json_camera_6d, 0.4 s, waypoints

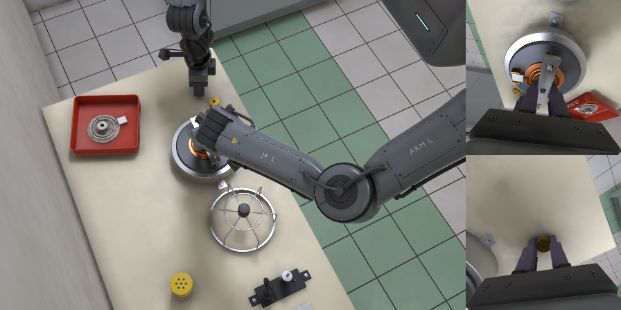R -95 -192 1408, -4 42 91, -4 -91 41, 28. L -68 -39 1256, -18 10 98, -90 38 -21, 24. Base. Camera 1219, 4 -42 -91
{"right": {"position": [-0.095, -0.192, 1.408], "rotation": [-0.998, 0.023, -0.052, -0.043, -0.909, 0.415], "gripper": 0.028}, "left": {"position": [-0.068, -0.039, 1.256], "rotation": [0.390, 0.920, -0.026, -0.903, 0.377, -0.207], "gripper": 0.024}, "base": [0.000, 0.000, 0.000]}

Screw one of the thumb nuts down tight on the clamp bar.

{"right": {"position": [-0.095, -0.195, 1.402], "rotation": [-0.998, 0.022, -0.053, -0.042, -0.909, 0.415], "gripper": 0.000}, "left": {"position": [-0.066, -0.038, 1.257], "rotation": [0.391, 0.920, -0.027, -0.902, 0.378, -0.208], "gripper": 0.039}, "base": [0.000, 0.000, 0.000]}
